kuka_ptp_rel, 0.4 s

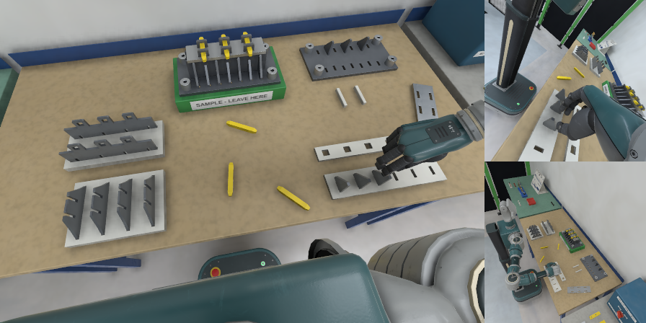R joints 88 112 -100 114 128 -79 -95, 255 -378 83, 1 8 -100, 2 100 8, 19, tips 15 30 125, 24 64 126, 7 64 126, -10 40 66, -22 39 59. Torso joints 685. Base. Head -10 64. Camera 111 -16 535, 43 -7 -90, -17 -98 0

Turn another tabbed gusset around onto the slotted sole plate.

PTP_REL {A1 -0.65, A2 -0.22, A3 -1.83, A4 -0.79, A5 -0.28, A6 1.13, A7 -2.30}
GRIP(18.4)
SET_thumb({thumb_x -0.1, thumb_y 1.2, thumb_z 0.0})
SET_index({index_x 0.0, index_y -1.1, index_z 0.0})
SET_middle({middle_x 0.0, middle_y -1.1, middle_z 0.0})
